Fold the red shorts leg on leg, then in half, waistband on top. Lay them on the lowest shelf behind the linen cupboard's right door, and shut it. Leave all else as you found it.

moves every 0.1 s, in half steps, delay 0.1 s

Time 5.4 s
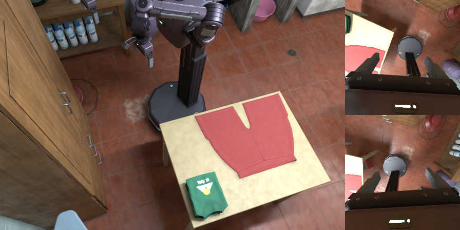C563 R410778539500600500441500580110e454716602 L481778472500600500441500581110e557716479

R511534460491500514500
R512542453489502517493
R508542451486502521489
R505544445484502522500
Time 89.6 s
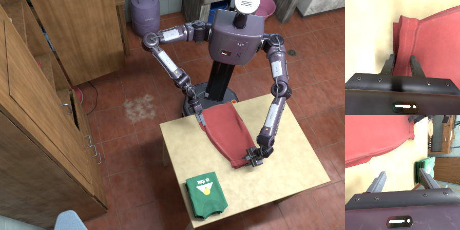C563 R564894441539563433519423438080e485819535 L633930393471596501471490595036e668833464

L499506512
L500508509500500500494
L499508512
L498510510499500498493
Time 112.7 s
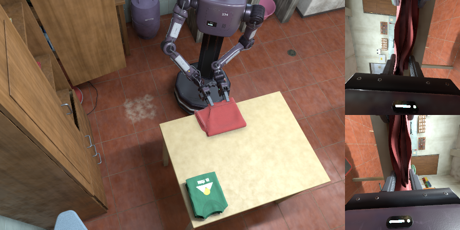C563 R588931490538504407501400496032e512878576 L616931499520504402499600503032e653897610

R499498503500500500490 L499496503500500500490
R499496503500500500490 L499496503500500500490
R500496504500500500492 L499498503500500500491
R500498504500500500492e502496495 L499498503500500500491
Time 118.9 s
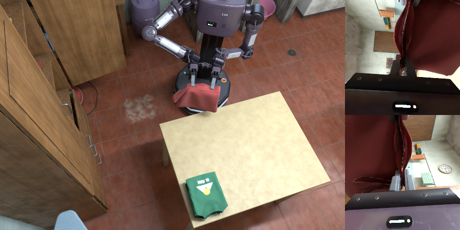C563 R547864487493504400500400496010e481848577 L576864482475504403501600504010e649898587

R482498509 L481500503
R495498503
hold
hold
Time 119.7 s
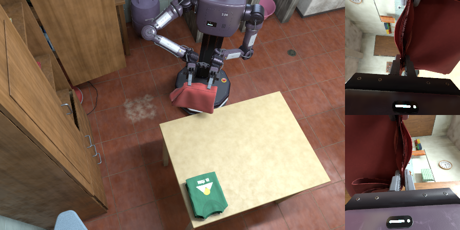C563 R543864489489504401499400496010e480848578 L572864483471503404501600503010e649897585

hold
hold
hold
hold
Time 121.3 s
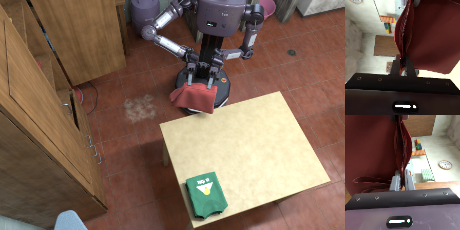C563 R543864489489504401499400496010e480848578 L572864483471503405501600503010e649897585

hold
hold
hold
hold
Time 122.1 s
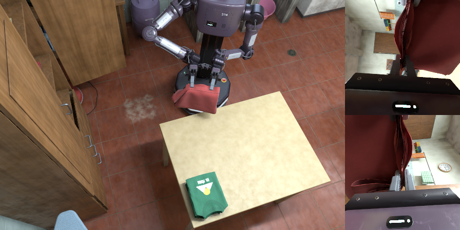C563 R548864485493504400500400496010e482849577 L577864480475503403501600503010e649897585

R548500466500486500500 L551504480500484500500
R548502466500484500500 L549504481498484501500
R545504465500484500500 L549506481498484501500
R545506465500484500500 L546508481500484500500
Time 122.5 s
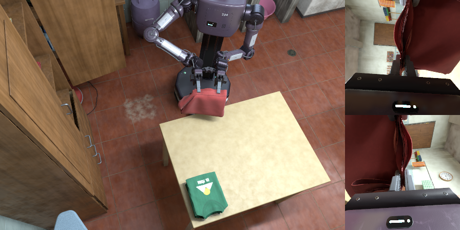C563 R558865477504504400500400496010e484847573 L587865475486503401501600503010e651897585

R542508464500484500500e514496484 L544508481500484500500
R540510464500482500500 L540510481500482500500
R535512464501482502500 L536512483500482500500
R529514465501482502500 L530514484500482500500
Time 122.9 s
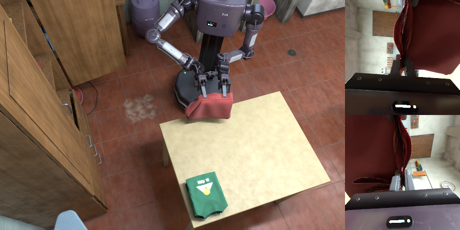C563 R567868468517504401501400496010e487847570 L596868471499504400500600504010e649897584

R525514465500482500500 L523514484500480500500
R520516465500482500500 L519518484500482500500
R514528466500486500500 L513528482498486501500
R512540467500488500500 L510540481498488501500
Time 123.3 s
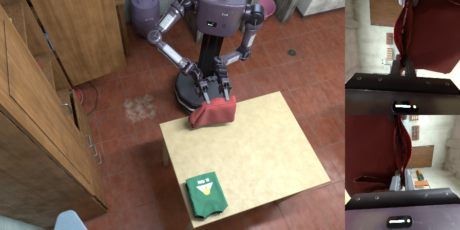C563 R572872460530504405501400496010e490847568 L601872466512504401500600504010e644897583

R509554470500490500500 L510554481500490500500
R508558476500492500500e531522486 L508560485500492500500
R503552489500494500500e524516490 L504552498501494502500
R498540505 L499540512501496502500
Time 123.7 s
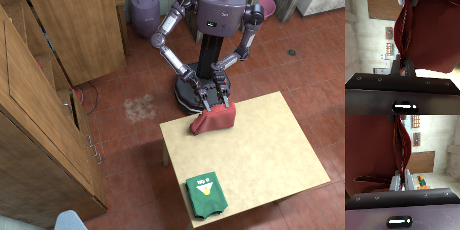C563 R574883454536504407501400496010e495851565 L602884462519503402500600503010e641896582

R491528527500498500500 L492530533500498500500
R485524549 L486524552
R480520562 L481520564
R478520566 L480518569
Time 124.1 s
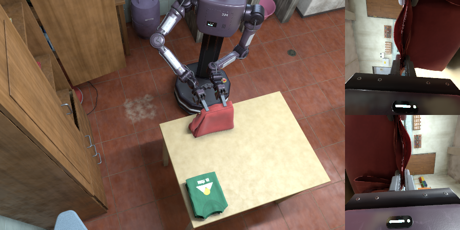C563 R572890461538504408501400496010e494854568 L600890470520504402500600504010e641897586

R480526562 L483522563
R485528553e486508521 L486528555
R486532546e490510516 L487534549
R488536542e493514517 L489538544
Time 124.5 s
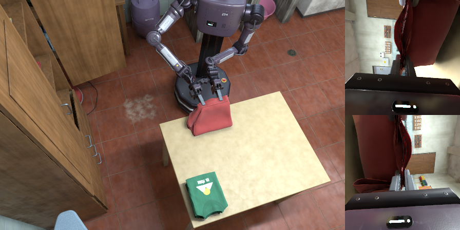C563 R568897475538504408501400496010e487856575 L595897484520504402500600504010e640898597

R489542540 L491538539
R492542531 L492540533
R493546526 L496546527
R494548519 L497548520
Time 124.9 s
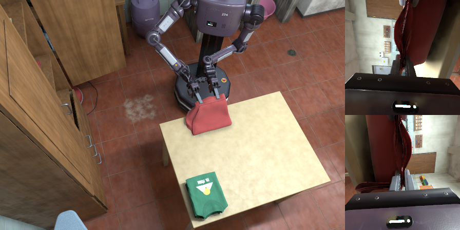C563 R566905482538504408501400496010e487859578 L593905490520503402500600503010e640898600

R497550515 L498548517
R498548513 L500548513
R498546510e521522498 L500548509
R498546505 L499546507
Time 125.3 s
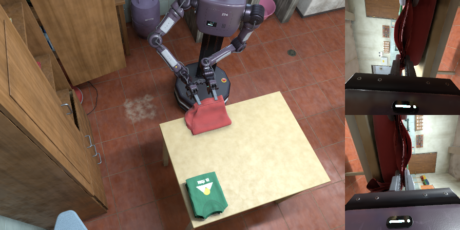C563 R565916485538504408501400496010e490865580 L593916493520503402500600503010e638897602

R499542503 L501542506
R499542503 L502542504
R499540503 L502540504e491500482
R501534502 L502534504e495500473
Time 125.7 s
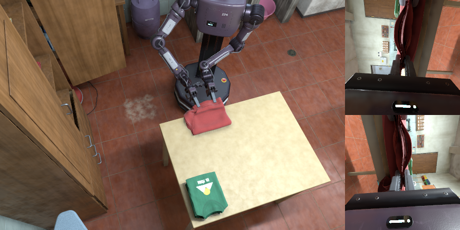C563 R565925485538504408501400497010e495870580 L592925494520503402500600503010e636897602

R500520500 L503520501e497500481
L504508500
R500502500
hold
R501498497 L502498499
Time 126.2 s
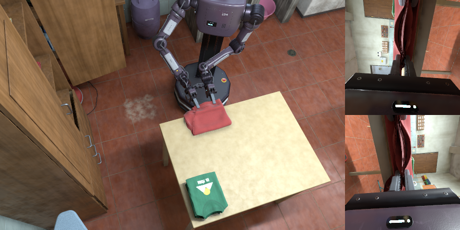C563 R565929486538503408501400497010e497872580 L592929495520503402500600503010e635897599

R502482495 L504482495e499500507
R503466489 L505464493e503500514
R505456488 L506454490e509502509
R505452488 L508452489
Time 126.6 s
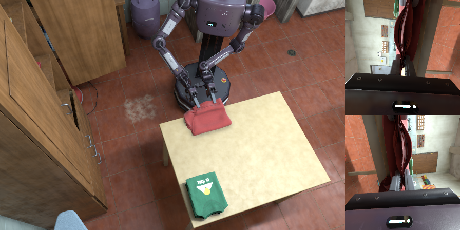C563 R565924484538504408501400497010e496870580 L592924493520504402500600504010e636897601

R506450486 L509450486
R507450483 L508450485
R506450481e488474486 L508450485
R506450481e490472485 L508450485
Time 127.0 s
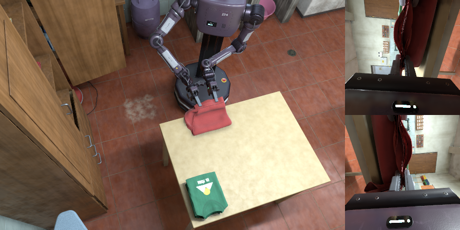C563 R566914481538504408501400496010e492865578 L594914490520504402499600504010e639898600

R506450481 L509448482
R507448478 L510446479
R508446476 L511446478
R509446475 L512444476
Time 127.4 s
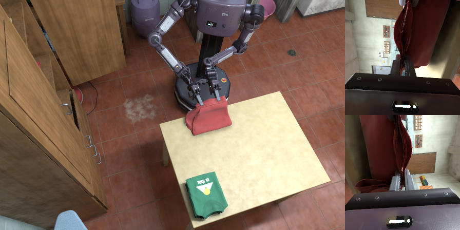C563 R567903477538504408501400496010e489860576 L595903486520504402499600504010e640898598

R510444472 L511444474
R509444470 L513444473
R510444468e501472479 L514444470
R509446466e504472478 L513446468
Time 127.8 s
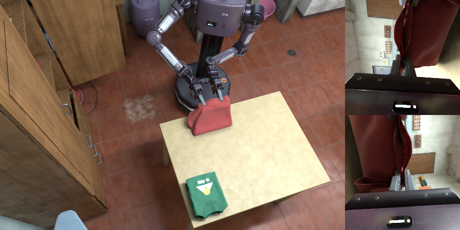C563 R569891470538504408501400496010e488855574 L597891479520504402500600504010e640898594

R510450463 L516448465
R512452462 L516452465
R514456457 L515454460
R514458454 L518456457
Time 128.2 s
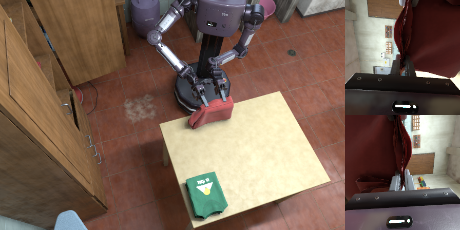C563 R572880461538504408501400496010e490849568 L600880470520504402499600504010e639897586

R514460450 L520460451
R516462444 L520464447
R518470443 L522470446
R516480444e540490468 L522478446
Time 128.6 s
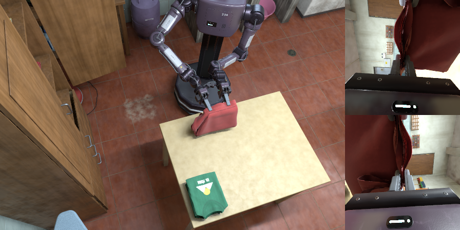C563 R576873449538504408501400496010e496847563 L603873458520504402499600504010e638895577

R516500444e550498467 L522498446
R516520444 L522518446
R511536460 L516536462
R502544483 L508546485
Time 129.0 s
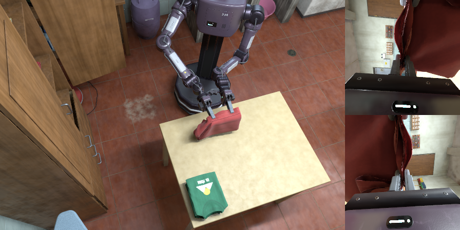C563 R580877437538504408501400496010e506849557 L607877447520504402499600504010e639893572

R493548513 L498548514
R485548537 L493546538
R482540548 L487538549
R481530550 L486528552
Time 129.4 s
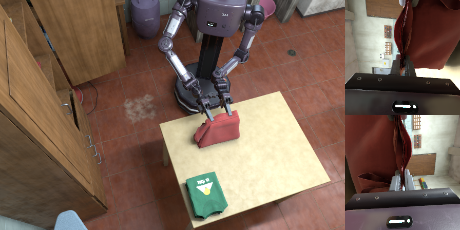C563 R578887442538504408501400496010e507853559 L606887451520504402499600504010e639894575

R480522553e472506519 L486522555
R480520558 L486520559
R481518559 L485518562
R481520559 L485516562
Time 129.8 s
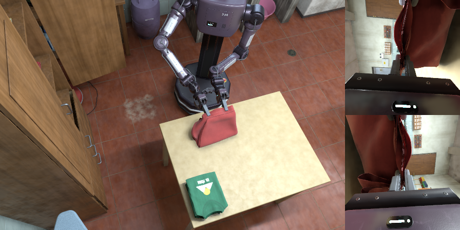C563 R574892454538504408501400496010e499855564 L602892463520504402499600504010e640896583

R480520558 L484518560
R482522557 L483520558
R483524554 L485524557
R483524554e482506521 L486524555
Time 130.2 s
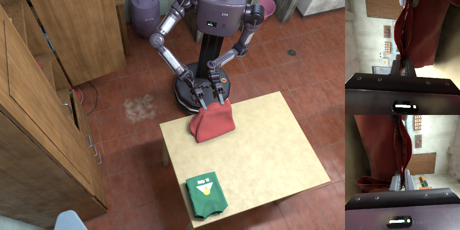C563 R571897467538504408501400496010e493857570 L598897476520504402499600504010e640897592

R486526550e486506516 L488526551
R486530543 L489530544
R489538535 L492536536
R492542529 L493540531
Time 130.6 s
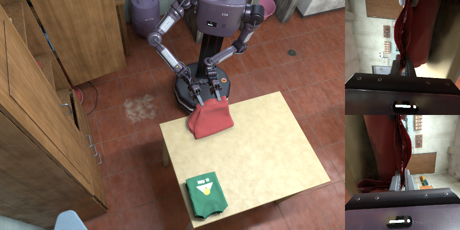C563 R567903477538504408501400496010e489859575 L595903486520504402500600504010e640898599

R494548523 L495546525
R496550518 L497550520
R497550515 L498550514
R498550513 L499550512
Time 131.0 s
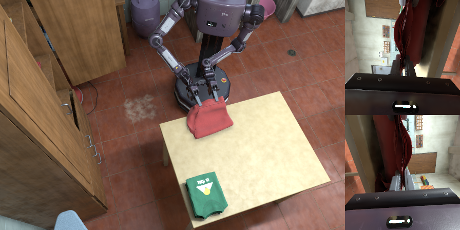C563 R566914481538504408501400497010e491864578 L593914490520503402500600503010e638898602

R497548508e526524498 L500548509
R499548507 L502546508e488498490
R500546504 L503546505e490500480
R499542503 L502542504e492500475
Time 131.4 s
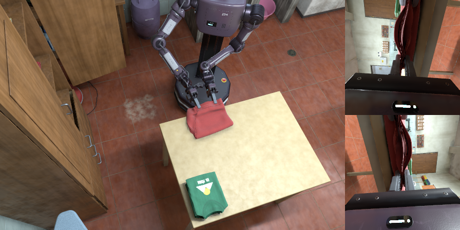C563 R565925483538504408501400497010e496869578 L593924492520503402500600503010e636897602

R500524500 L501526502e493500483
R501514502 L503510501e496500493
Le498502496
hold
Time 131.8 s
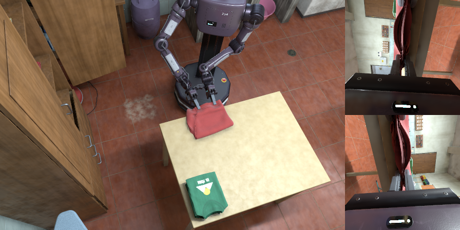C563 R566928483538501408501400499010e499873579 L593928492520502402500600502010e635897598

hold
R498506501
R498500501505502502515
R500494500505502502511
R500490500504500503523
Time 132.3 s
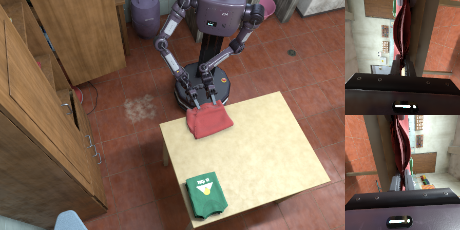C563 R565927483538502407501400498010e499872579 L593928492520502402500600502010e635897598

R500484500503500501500
R502482499
R505486493
R505494484
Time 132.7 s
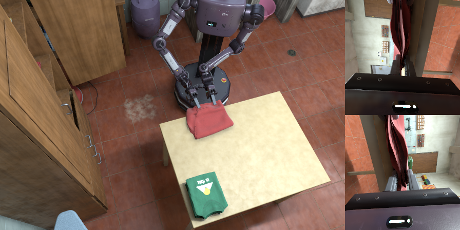C563 R565924483537504407501400497031e496870579 L593928492520502402500600502010e635897598

R504496482
R501496484
R494498488500502500500
R490500489501504502500
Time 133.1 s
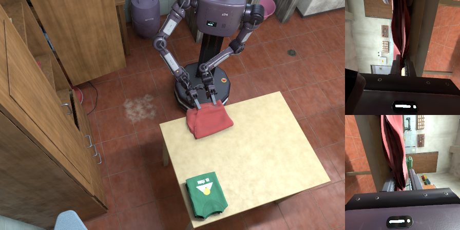C563 R565923479538504407501400496033e497870577 L593928492520503402500600503010e635897598

R486500489501504502500
R482498487501504502500
R479498486503506501500
R478500489
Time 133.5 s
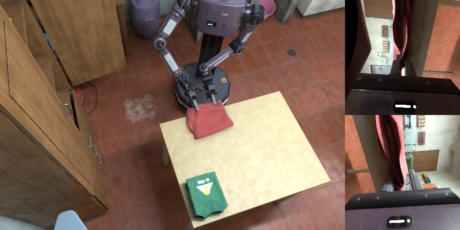C563 R562923477535505407502400496033e497869577 L593928492520503402500600503010e635897598

R480500492500504500500
R478498493500504500500
R480500492
R480500492501502502500
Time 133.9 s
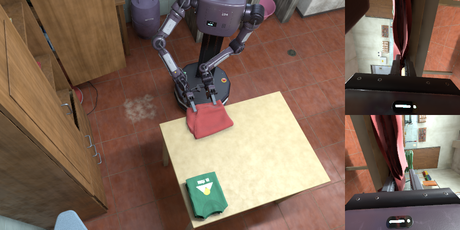C563 R557923474532506405502400495033e496869578 L593928492520503402500600503010e635897598

R479498495501504502500
R479498495e496494497
R479500495498502501500e498494496
R479498495498502501500
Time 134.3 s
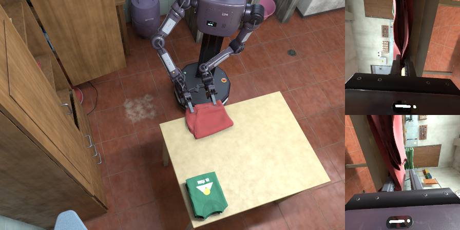C563 R553924473531506405502400494033e494868578 L593928492520503402500600503010e635897598

R478498496
R476498497501504502500
R484500499
R484498499500502500500
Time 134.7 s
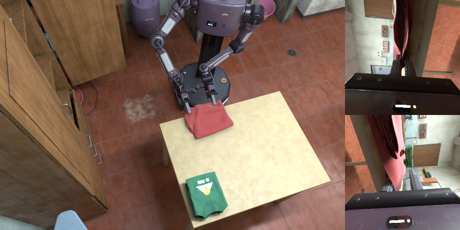C563 R548923472529506405502400494033e493867578 L593928492520503402500600503010e635897598

R489498501
hold
hold
R500502500498500501492
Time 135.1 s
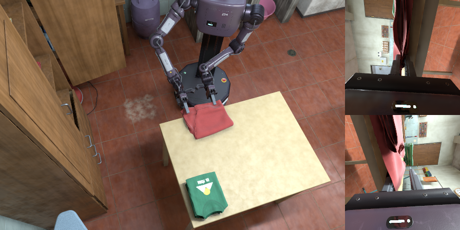C563 R546923472529506404502400494033e492867579 L593928492520503402500600503010e635897598

R500504500498500501483
R500508500
R500510500501500502468
R502508499
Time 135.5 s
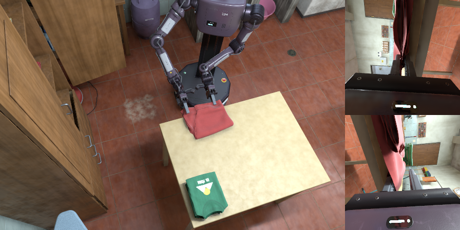C563 R546924472529505404502400495024e493868579 L593928492520503402500600503010e635897598

R502504499
R503502501
hold
R501500502
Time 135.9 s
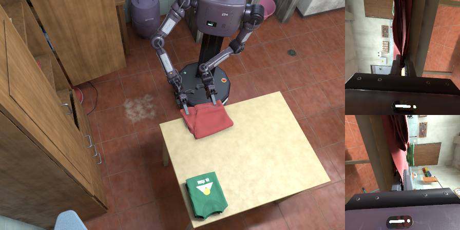C563 R546926472529506404502400495004e494868579 L593928492520503402500600503010e635897598

hold
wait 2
L504500500
L504494500503498501514
L503490501503498501510
